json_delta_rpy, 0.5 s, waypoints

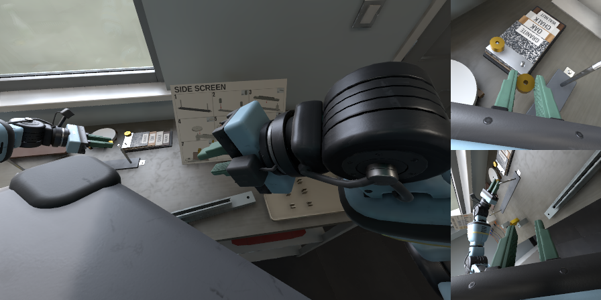R 313 139 328, -1 74 -67, 0 -67 -74, 26. L 353 661 76, 68 -33 -66, -42 -91 2, 25. Base. Head 29 49. Camera 172 38 553, 58 31 -75, 48 -88 0

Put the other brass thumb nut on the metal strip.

{"right": {"position": {"x": 0.2, "y": -0.4, "z": 0.1}}, "left": {"position": {"x": 3.3, "y": 1.3, "z": -3.6}, "rotation": {"roll": 1.1, "pitch": -1.6, "yaw": 1.3}, "grip": 0.11}, "base": {"forward": -0.2, "left": 0.0, "turn_left": 0.0}}
